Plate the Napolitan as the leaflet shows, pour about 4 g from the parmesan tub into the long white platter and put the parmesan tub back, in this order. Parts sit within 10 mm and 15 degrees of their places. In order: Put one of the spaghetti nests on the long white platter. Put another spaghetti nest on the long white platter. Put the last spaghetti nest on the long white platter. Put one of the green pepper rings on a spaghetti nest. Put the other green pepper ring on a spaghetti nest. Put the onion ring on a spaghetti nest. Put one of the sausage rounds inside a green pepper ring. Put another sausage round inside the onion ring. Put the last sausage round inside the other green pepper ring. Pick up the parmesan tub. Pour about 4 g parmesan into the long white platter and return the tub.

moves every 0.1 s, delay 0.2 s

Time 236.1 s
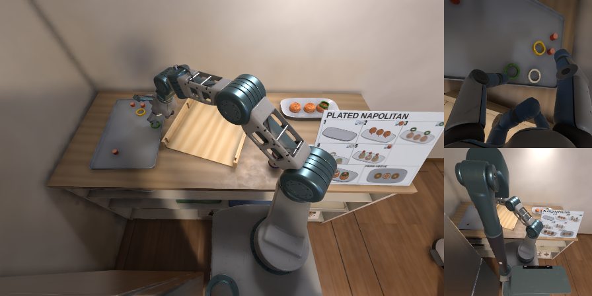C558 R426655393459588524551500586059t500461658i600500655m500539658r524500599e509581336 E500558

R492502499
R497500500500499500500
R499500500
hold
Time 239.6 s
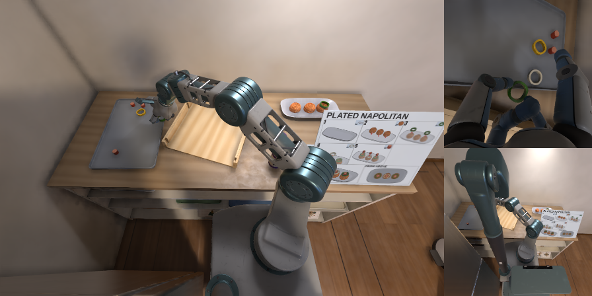C558 R434657396460587530560500580038t500474659i600500655m500531658r524500599e517579334 E500558

R548485509500513499500
R549488508500513499500
R551490508499513500500
R552492508499513500500
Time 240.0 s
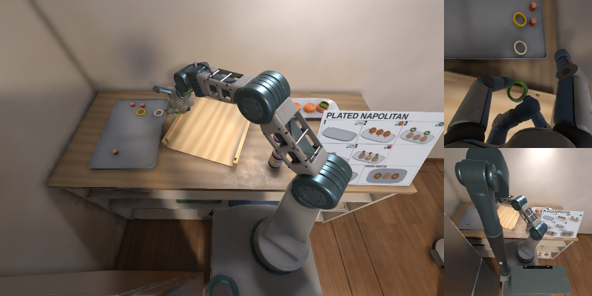C558 R456649401467587537574500567037t500473659i600500655m500528657r524500599e530571329 E500558

R551495507500513499500
R551497506500514499500e523492488
R552499505500514499500e522494489
R553500505500513500500e522495491
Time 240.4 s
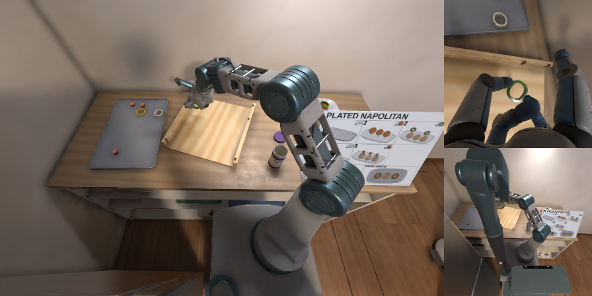C558 R478646404475587543586500551037t500473659i600500655m500528657r524500599e541566324 E500558

R551501505500513500500
R552502505499514500500
R551502505499513500500
R552503506500513499500
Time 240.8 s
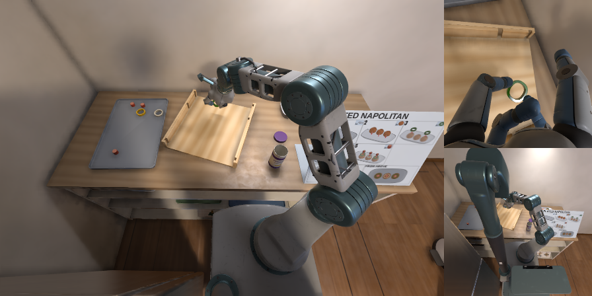C558 R501646406484587547595500532036t500473659i600500655m500528657r524500599e550563320 E500558

R552503506500513499500
R552504505500513500500
R552504505500513500500
R552504506500512500500
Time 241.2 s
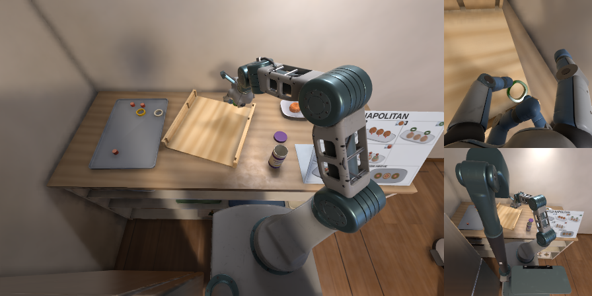C558 R524648409493587549599500513036t500473659i600500655m500528657r524500599e559561318 E500558

R551504507500512499500e517504499
R552504507500512499500e516506500
R551505506500512500500
R551505507500512500500
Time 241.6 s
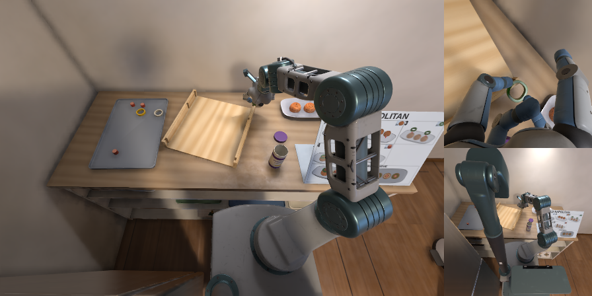C558 R547649412503587550600500494036t500473659i600500655m500528657r524500599e566562317 E500558

R551505507500512500500
R552505507501512500500
R552505507501513500500
R550505508500513500500
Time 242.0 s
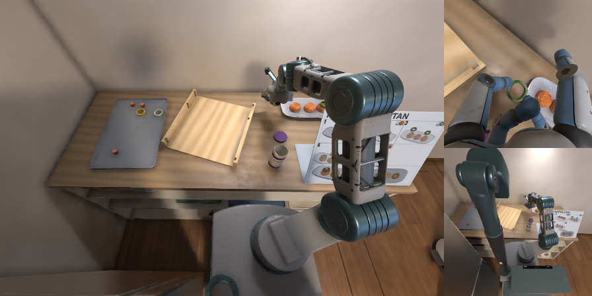C558 R570651414511587548597500476036t500473659i600500655m500528657r524500599e573563319 E500558

R546506508500512499500
R536506505500511499500e509510507
R525505503500509500500
R514503502501506500500
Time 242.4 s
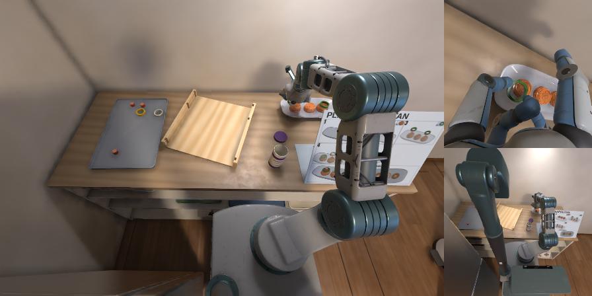C558 R591654417520587545591500459036t500473659i600500655m500528657r524500599e578567323 E500558

R506502502
R502500500500501499500
R501500500500501500500
hold
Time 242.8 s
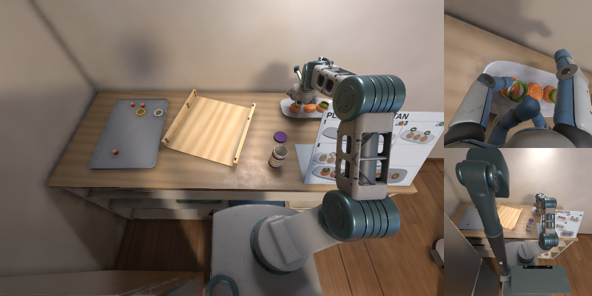C558 R597656418524587544588501452036t500473659i600500655m500528657r524500599e579569325 E500558

hold
hold
R500506499
R499513499500500499500
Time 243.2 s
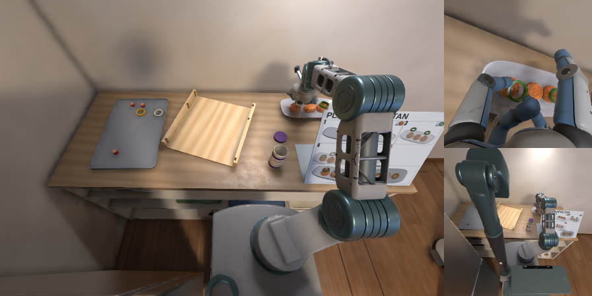C558 R597656418524587544587501451036t500473659i600500655m500528657r524500599e579569325 E500558

R499513499
R499509500
hold
R500502500
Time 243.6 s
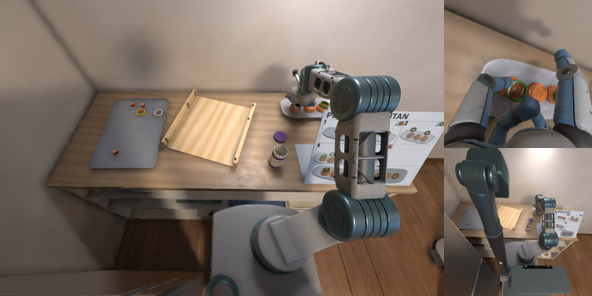C558 R597660418524586544587500451036t500473659i600500655m500528657r524500599e579570326 E500558

hold
hold
Rt500490500m500511500
Rt500486498m500508499
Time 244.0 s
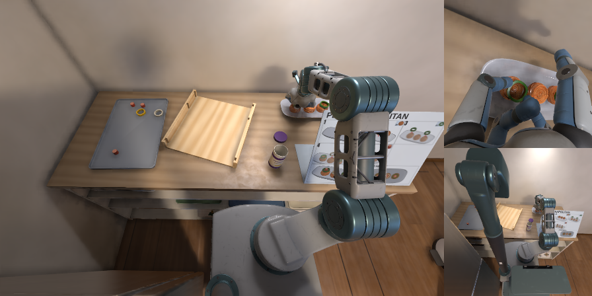C558 R597661418524586544587500451036t500473659i600500655m500528657r524500599e578571326 E500558

Rt500489496m500507498
Rt500488498m500509500
Rt500497500m500505501
Rt500501502m500503502
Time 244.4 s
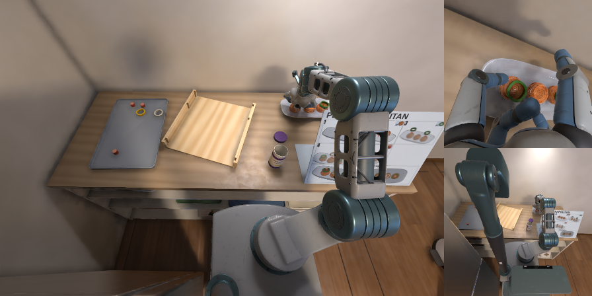C558 R597661418524586544587500451058t500459656i600500655m500536656r524500599e578571326 E500558

Rt500504501m500500501
hold
Rt500502500
hold
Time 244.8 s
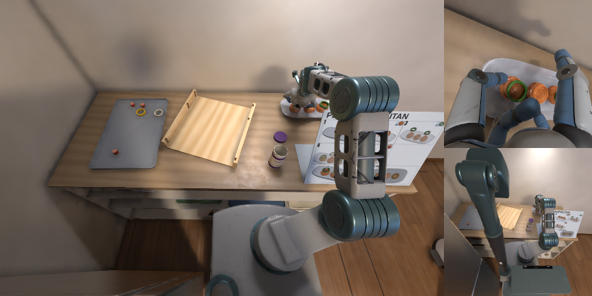C558 R597661418524586544587500451059t500461658i600500655m500539657r524500599e578571326 E500558

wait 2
R491490500500495500500
R480481499499490500500
R465481498500487500500
R453488498500484500500
R447493498499484500500
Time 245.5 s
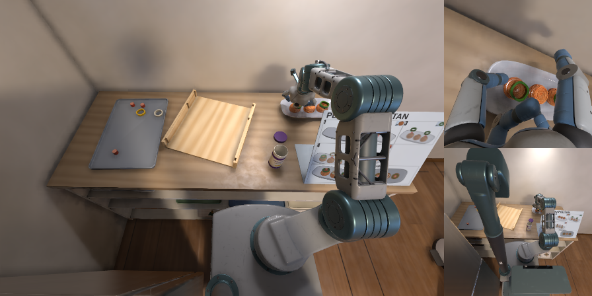C558 R591656418520587546592500460059t500461658i600500655m500539657r524500599e577567323 E500558

R447494498499485500500
R446495498500485500500e485497496
R446495498500485500500e485499497
R446495498499485500500e485499499
